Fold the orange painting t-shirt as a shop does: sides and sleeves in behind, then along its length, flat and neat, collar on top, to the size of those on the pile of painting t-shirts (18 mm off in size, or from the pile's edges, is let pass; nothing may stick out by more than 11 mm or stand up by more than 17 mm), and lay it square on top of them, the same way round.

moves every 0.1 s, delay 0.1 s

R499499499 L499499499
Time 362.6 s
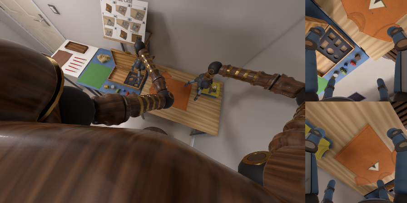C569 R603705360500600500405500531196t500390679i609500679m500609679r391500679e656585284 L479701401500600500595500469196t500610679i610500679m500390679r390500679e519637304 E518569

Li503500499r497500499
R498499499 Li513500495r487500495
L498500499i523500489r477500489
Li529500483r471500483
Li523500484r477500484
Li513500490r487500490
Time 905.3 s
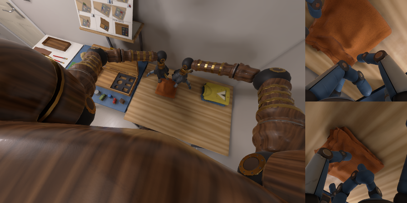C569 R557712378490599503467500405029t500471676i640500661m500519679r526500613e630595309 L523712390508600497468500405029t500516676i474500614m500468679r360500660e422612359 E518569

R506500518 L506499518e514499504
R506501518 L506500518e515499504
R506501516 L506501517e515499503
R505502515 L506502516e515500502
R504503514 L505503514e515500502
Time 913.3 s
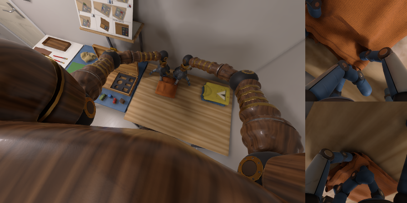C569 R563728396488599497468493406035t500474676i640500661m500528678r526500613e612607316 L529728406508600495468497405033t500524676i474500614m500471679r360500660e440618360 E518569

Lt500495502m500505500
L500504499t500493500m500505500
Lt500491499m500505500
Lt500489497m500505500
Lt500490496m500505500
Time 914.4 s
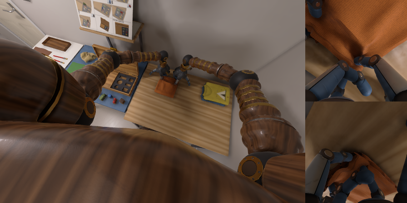C569 R563728396488599497468493406035t500474676i640500661m500528677r526500613e612607316 L529728406508600496468498405003t500505675i474500614m501482680r360500660e440618360 E518569

hold
Rt500505503m500495500 Lm499510496
Rt500507501m500495500
Rt500509499m500495500 Lm499510495
R500504499t500512497m500495500 Lm499511495
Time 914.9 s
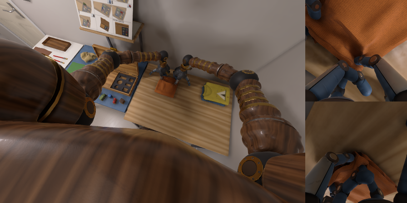C569 R563727396488599497468493406024t500480680i640500661m500523677r526500613e613607316 L529728406508600496468499405003t500505675i474500614m501483681r360500660e440618360 E518569

Rt500514494m500495500
Rt500512495m500495500
Rm500495500
Rm500494500
hold
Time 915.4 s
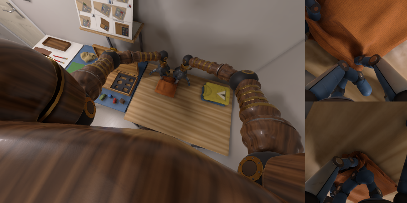C569 R563727396488599497468493406005t500495676i640500661m500520678r526500613e612607316 L529728406508600496468499405003t500506675i474500614m501483681r360500660e440618360 E518569

hold
Rt500504497m500494500
hold
R501503500 L500501498
R501501499502500500500m500492498 L500499498500501500500
R501498499503500499500 L500496498
R501495499m500491497 L499493498501500500500
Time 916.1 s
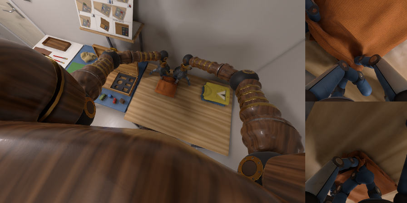C569 R563727396487599497468493406004t500495675i640500661m500518680r526500613e613606316 L529727406508600496467499406003t500506676i474500614m501483681r360500660e440618360 E518569

R500493498503500499500m500490496 L499491498m499511495
R500491498m500489495 L499490498
R500490497502500499500m500489494 L500489498m499511494
R499490496502500500500m500489494 L500489497501500500500m499512494
R499491495502500500500 L500491497
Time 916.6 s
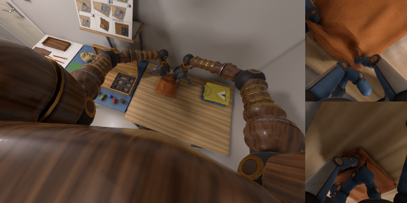C569 R563723395489599501468497405003t500494676i640500661m500517681r526500613e617603314 L529723405508600497467499406003t500506676i474500614m501484681r360500660e437616360 E518569

R500491495502500499500 L499492497
R499493495 L499493497
R499495496501500500500 L499494497
R499497497 L500496498
L500498499
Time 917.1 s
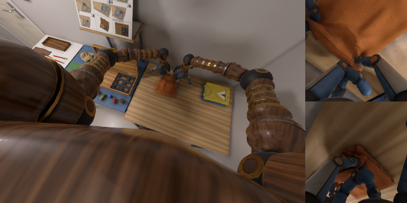C569 R563719393490599504467501405003t500494676i640500661m500516680r526500613e621601313 L528719404508600498467500405002t500506676i474500614m501484681r360500660e434615360 E518569

hold
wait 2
R500501499
R500502499 L500499498501500500500
R500504499e494502503
R500505499
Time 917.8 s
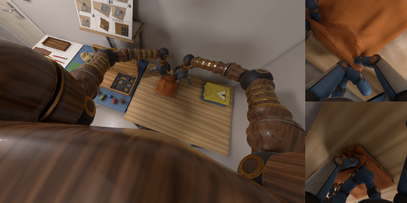C569 R562720393490599504467500405003t500494676i640500661m500516680r526500613e621601313 L528719404508600498467501405002t500506676i474500614m501484681r360500660e434615360 E518569

R500504500
R500502500
R500501499
hold
hold
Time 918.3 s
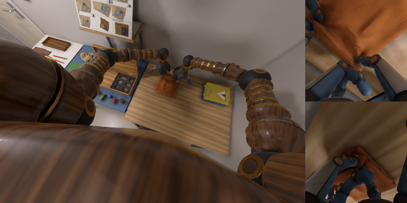C569 R563722394490599504468500405003t500494676i640500661m500516680r526500613e620602313 L528718404508600498467501406002t500506676i474500614m501484681r360500660e434615360 E518569

hold
Rt500490502m500505500
hold
Rt500490502
Rt500490502m500501499
Rt500490502
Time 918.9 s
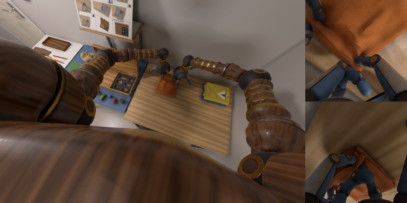C569 R563722394490599504468500405016t500485678i640500661m500520680r526500613e620602313 L528718404508600498467501406002t500506676i474500614m501484681r360500660e434615360 E518569

Rt500490501
Rt500490501
Rt500490501
Rt500490500
Rt500490500
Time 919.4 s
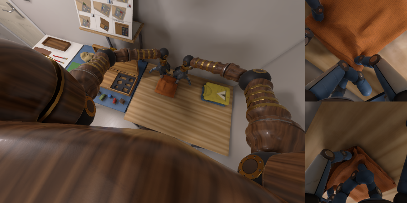C569 R563722394490599504468500405031t500469680i640500661m500519679r526500613e620602313 L528718404508600498467501406002t500506676i474500614m501484681r360500660e434615360 E518569

Rt500491499
Rt500496499
Rt500501498
Rt500500499
Rt500499500
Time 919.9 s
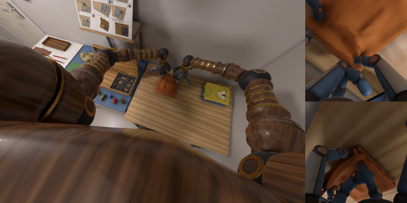C569 R563722394490599504468500405041t500459679i640500661m500519679r526500613e620602313 L528718404508600498467501406002t500506676i474500614m501484681r360500660e434615360 E518569

hold
R500500499 L500500499
R500502499499500500500 L500502500e506499502
R500503498 L500504500
R499504498499500501500 L500504499
R499504499498500501500 L500505499
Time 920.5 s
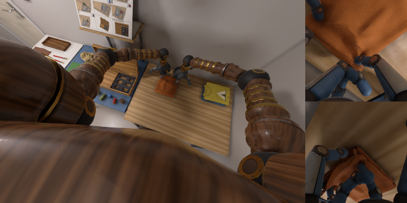C569 R563723393490599503467499405042t500458679i640500661m500519679r526500613e619602314 L529719404508600498467501406002t500506676i474500614m501484681r360500660e434614361 E518569

R499504499498500501500 L500506499
R500505499498500500500 L500506499
R500505498498500500500 L500505499
R499504498498500501500 L499504500
R500503499 L500504500
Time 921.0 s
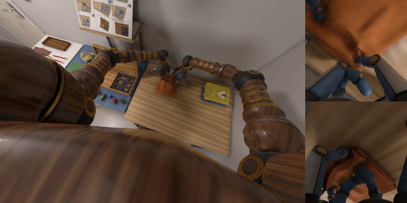C569 R562726393488599499468495406042t500458679i640500661m500519679r526500613e616605314 L529723404508600498467501406002t500506676i474500614m501484681r360500660e436616360 E518569

R500502499 L500502499
R500501499500500500500
R500500499
hold
hold
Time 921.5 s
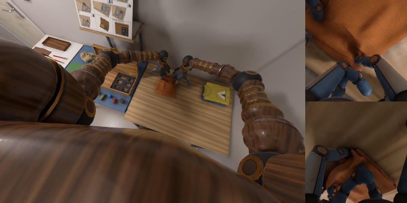C569 R562726393487599497468493406041t500458679i640500661m500518678r526500613e615606314 L528724404508600498467501406002t500506676i474500614m501484681r360500660e436617360 E518569

hold
R500501499
R500502499
hold
hold
R500502499
hold
R500502499
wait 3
R500503499
hold
R500502499
hold
hold
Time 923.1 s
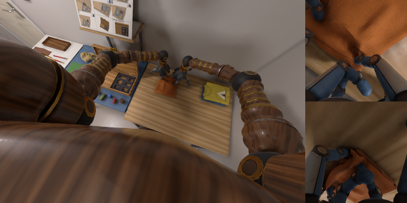C569 R562727393487599497468493406040t500458679i640500661m500517677r526500613e615607315 L529724405508600498467501406002t500506676i474500614m501484681r360500660e436617360 E518569

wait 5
R500502499500500500500
R500502499498500500500
R500502498497500501500
R500502498496501501500
R499502497497501501500
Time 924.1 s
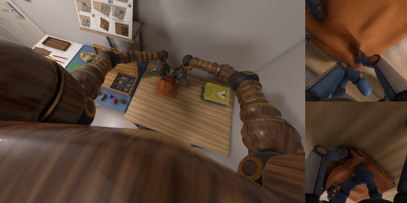C569 R562727393486599493468489406040t500458678i640500661m500517677r526500613e613607315 L529724404508600498467501406002t500506676i474500614m501484681r360500660e436617360 E518569

R499503496498500501500t500499501
R499503496
Rt500499502
hold
Rt500498502
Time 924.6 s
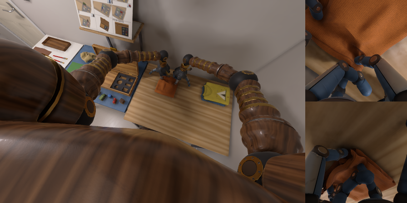C569 R562727393486599492467488406040t500458679i640500661m500518678r526500613e612607316 L528724404508600498467501406002t500506676i474500614m501484681r360500660e436617360 E518569

Rt500498501
Rt500498500
hold
Rt500498499
hold
R499503497t500507502
R499502497499500500500t500507503
hold
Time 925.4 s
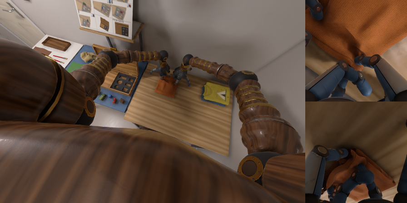C569 R562727393486599492467488406038t500460679i640500661m500518678r526500613e612607316 L529724404508600498467501406002t500506676i474500614m501484681r360500660e436617360 E518569

hold
hold
R499504496
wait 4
R499504496497500501500
R499504497495499502500
R499504496494499502500
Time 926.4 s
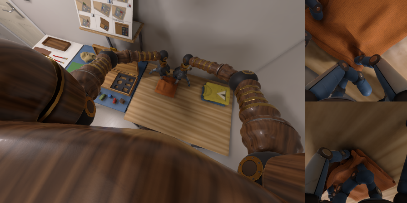C569 R562726393486599492467487406035t500464681i640500661m500518678r526500613e612607316 L528724404508600498467501406002t500506676i474500614m501484681r360500660e436617360 E518569

hold
R499504496497500501500
hold
R499503495
hold
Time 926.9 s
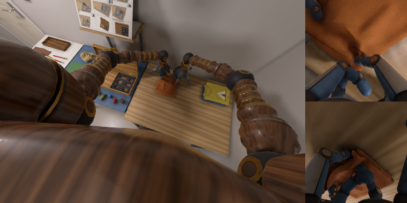C569 R562726394485598487468483407034t500465680i640500661m500519679r526500613e609608317 L529724404508600498467501406002t500506676i474500614m501484681r360500660e436617360 E518569

hold
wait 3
Rt500511498m500495499
Rt500509501
Rm500495500
Rt500502501m500494499
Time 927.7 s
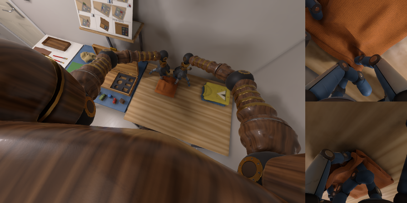C569 R562727393484598487468482407023t500473679i640500661m500516678r526500613e609608317 L528724404508600498467501406002t500506676i474500614m501484681r360500660e436617360 E518569

Rt500503500m500493498
Rt500504500m500492497
Rt500504500m500492496
Rt500504500m500493497
Rt500505500
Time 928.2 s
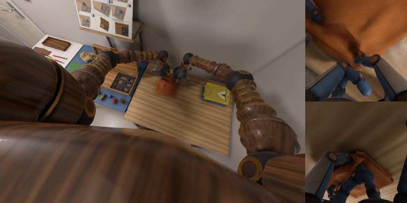C569 R562727393484598486468482407011t500478680i640500661m500508676r526500613e609608317 L528724404508600498467501406002t500506676i474500614m501484681r360500660e436617360 E518569

Rt500505499
Rt500505499
Rt500505499
Rt500506499
hold
Rt500506498
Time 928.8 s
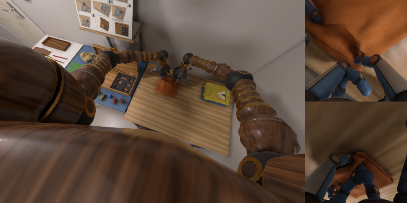C569 R562727393484598486468481407005t500483681i640500661m500507676r526500613e608608317 L528724404508600498467501406002t500506676i474500614m501484681r360500660e436617360 E518569

Rt500506498
R500500498t500507498 L500498499
R500497497501500499500 L500496499499500500500
R500495497502500499500t500507498 L500495499
R500493498503500499500 L501494499
R500491498503500499500 L500493498499500500500
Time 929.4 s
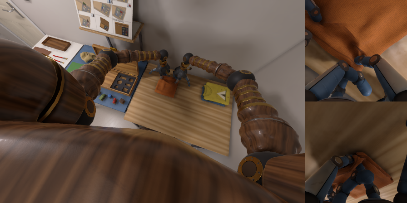C569 R562726392485598487468483407004t500485682i640500661m500508677r526500613e610608316 L528723404508600497467500406002t500506676i474500614m501484681r360500660e436616360 E518569

R501490498503500499500 L500493498
R500490498503500499500 L500493498499500501500
R500490498503500499500 L499493498499500501500
R500490497502500499500 L499493498499500501500
R500490497502500499500 L499493498e505495503
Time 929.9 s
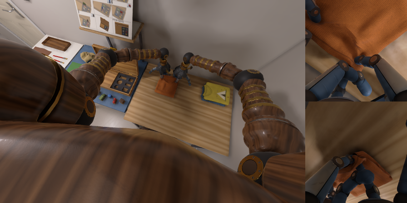C569 R562721392487599493468489406004t500486682i640500661m500509677r526500613e616604315 L528720404507600495467498406002t500506676i474500614m501484681r360500660e436615360 E518569

R500491497503500500500 L500493497499500500500e504495503
R500492497503500500500 L499494497498500500500
R500493496 L499495497
R500494497501500499500 L500495498
R500496498e498496503
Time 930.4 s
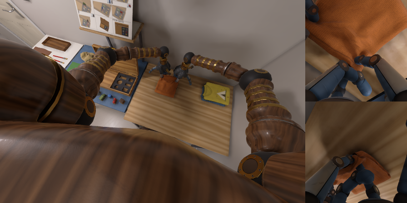C569 R562717391488599497468494406004t500486682i640500661m500509677r526500613e621601313 L528717403507600493467496406002t500506676i474500614m501485681r360500660e435613361 E518569

hold
hold
hold
hold
R500496498 L499496498
R500493497 L499493497
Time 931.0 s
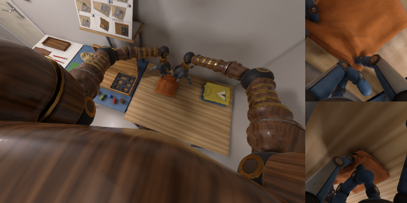C569 R562716391489599498468494406004t500486682i640500661m500509677r526500613e621600313 L528716403507600493467496406002t500506676i474500614m501485681r360500660e435613361 E518569

R500491496501500500500 L499491496
R499491495 L499491495
R498490495 L499490495
R498489495 L498489495
R499488495 L498488494
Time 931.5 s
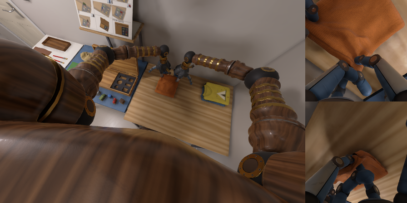C569 R561712389489599499468495406004t500486682i640500661m500509677r526500613e624598313 L528712401507600493467496406002t500506676i474500614m501485681r360500660e432612362 E518569

R499488494 L498488494501500500500
R498488493 L498487494e497494503
R498487492501500500500e504492501 L498487493e497493503
R498487492 L498487492
R498487492 L498487491500500500500
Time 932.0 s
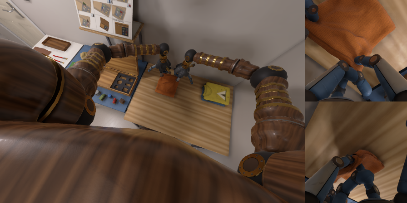C569 R560705387489599500468496405004t500486682i640500661m500509677r526500613e628594311 L527706398507600494467497406002t500506676i474500614m501485681r360500660e428609363 E518569

R497486492500500500500 L497487492
R497486491501500499500 L497487491501500500500
R496487489 L497487490
R497487489501500500500 L496487489501500499500
R497487489501500500500 L497487488501500499500
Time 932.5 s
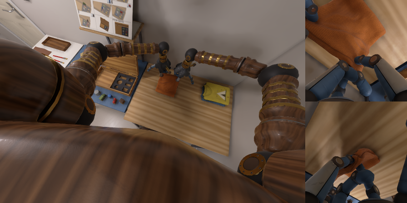C569 R559699382490599501467498405004t500486682i640500661m500509677r526500613e632589310 L525699394507600496467498405002t500506676i474500614m501485681r360500660e424607362 E518569

R496487488 L497487488501500500500e494494501
R496488488501500500500 L496488488e495494501
R497488489 L496489488e494496500
R497489488 L497489488500500500500e495497500
R496490488 L497489489
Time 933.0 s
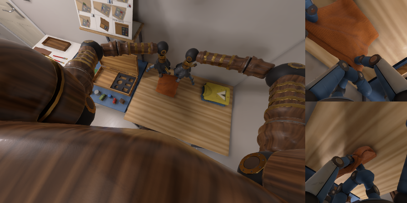C569 R557692377490599503467500406004t500486682i640500661m500509677r526500613e636586308 L523693388508600497467500405002t500506676i474500614m501485681r360500660e418604362 E518569

R496491488 L496490489
R497491489e502493500 L496491488
R497491489 L497492489
R497492489 L497492489
R497493489 L497493489
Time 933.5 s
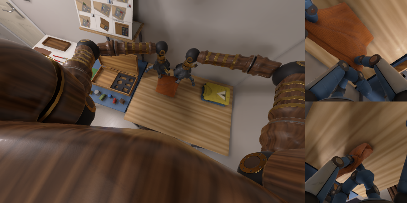C569 R555687371490599503467500405004t500486682i640500661m500509677r526500613e639582307 L521688382508600498467501405002t500506676i474500614m501485681r360500660e415603361 E518569

R497493490 L497494490
R497494491 L497494490
R497495491 L497494491
R498495492 L498495492
R498496493 L498496493
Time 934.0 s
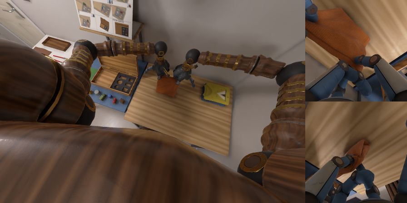C569 R554684366490599503467500405004t500486682i640500661m500509677r526500613e640581305 L520685377508600498467500405002t500506676i474500614m501485681r360500660e412603361 E518569

R499497495
hold
hold
hold
hold
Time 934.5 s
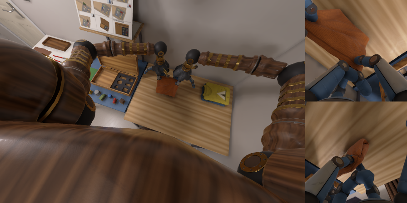C569 R553683364490599503467500405004t500486682i640500661m500509677r526500613e641580305 L519684376508600497467500405002t500506676i474500614m501485681r360500660e411603360 E518569

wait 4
L500499499501500500500
hold
hold
R499498496 L499498495
R498497493 L498497492e499497501
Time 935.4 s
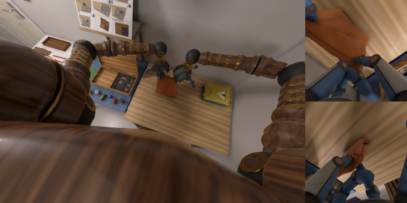C569 R553683364490599503467499405004t500486682i640500661m500509677r526500613e641580305 L519684376508600498467501405002t500506676i474500614m501485681r360500660e411603360 E518569

R497496491 L497496491
R497496489 L497496490
R496496488 L496496488
R496496487 L496496487
R496496486 L496497486
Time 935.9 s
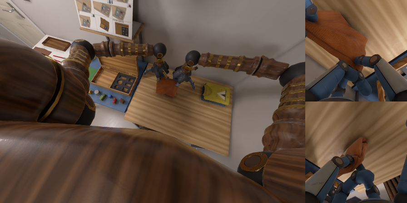C569 R552682360490599503467500406004t500486682i640500661m500509677r526500613e642580304 L518682371508600498467501405002t500506676i474500614m501484681r360500660e409602360 E518569

R496497486e501496500 L496498486
R495498485e500496501 L496498485
R495499484e499502500 L495499485
R495500484 L495500484
R495499484 L495499484
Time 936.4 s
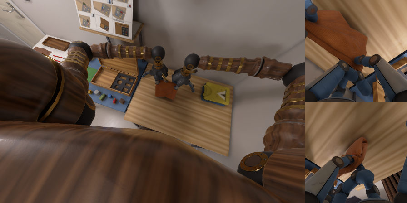C569 R549680352490599503467500406004t500486682i640500661m500509677r526500613e643579303 L515681364508600498467501405002t500506676i474500614m501484681r360500660e406603358 E518569

R496499484 L495499484e496500498
R496500485 L495500485e496500498
R496500486 L496500486e497501498
R495500487 L496501486
R496501488 L496501488
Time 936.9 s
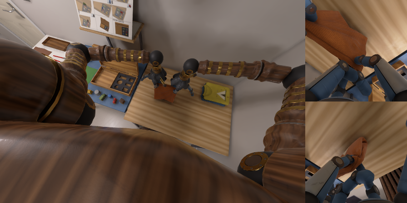C569 R547681345490599503467500405004t500486682i640500661m500509677r526500613e644580302 L513682356508600498467501405002t500506676i474500614m501484681r360500660e403604357 E518569

R497502488 L497501489
R497501490 L497501490
R498501492 L497502492
R499501495
R499500497 L500499498
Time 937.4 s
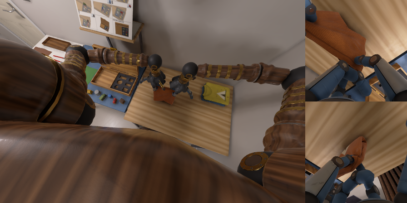C569 R545682340490599503467500406004t500486682i640500661m500509677r526500613e645582301 L511683351508600498467501405002t500506676i474500614m501484681r360500660e401606355 E518569

hold
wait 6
Lr501500501
Lr510500507
Lr511500508
Lr512500507
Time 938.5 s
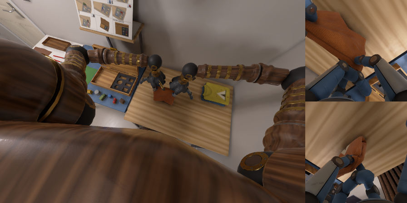C569 R545682339490599503467499405004t500486682i640500661m500509677r526500613e645582301 L511683351508600498467501405002t500506676i474500614m501484681r365500664e402606355 E518569

Lr512500507
Lr512500506
Lr512500506
Lr513500505
Lr513500505
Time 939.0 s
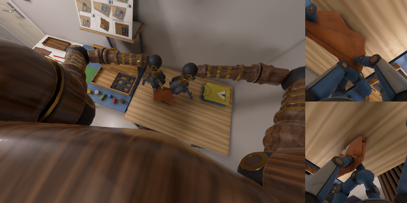C569 R545682339490599503467499405004t500486682i640500661m500509677r526500613e645582301 L511683351508600498467501405002t500506676i474500614m501484681r383500674e402606355 E518569

Lr513500505
Lr513500504
Lr511500503
Lr508500502
Lt500497499r506500501
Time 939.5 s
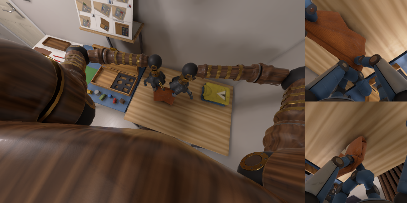C569 R545682339490599503467499405004t500486682i640500661m500509677r526500613e645582301 L511683351508600498467501405002t500506676i474500614m501484681r402500680e402606355 E518569

R500498499 L500498499r505500500
R500497499 L500497499r504500500
R501495499 L501495499500501500500r504500500
R501494499 L501494499r504500500
R501493499 L501493499r504500500
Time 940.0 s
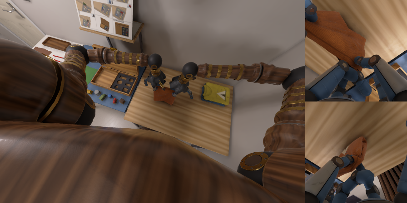C569 R545681339490599503467499405004t500486682i640500661m500509677r526500613e645581301 L511681351508600498467501406002t500506677i474500614m501484681r409500681e402605355 E518569

R501493499501501499500 L501493500r504500499
R501492500 L501492500500501500500r504500499
R501490500500501500500 L501491500r504500499
R501490500 L502490501500501500500r504500499
R501490499500502500500 L503490501500502500500r504500499
